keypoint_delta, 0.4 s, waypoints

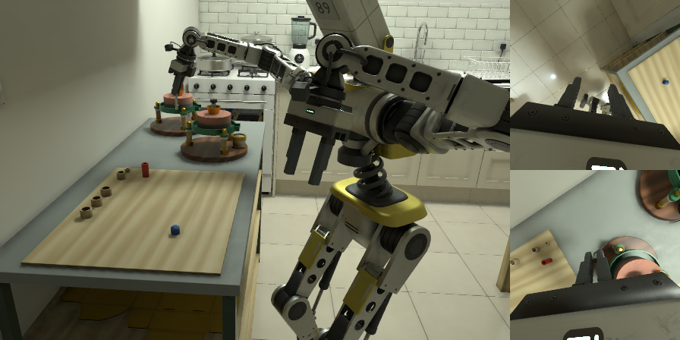R -287 320 1582, -33 94 12, 34 -1 94, 9. L 89 281 699, -24 95 -19, -63 0 77, 50. Base. Camera 575, 1 37 93, 100 -2 0

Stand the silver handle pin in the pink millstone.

R620435586504501508499501491 L500500500 B500500500
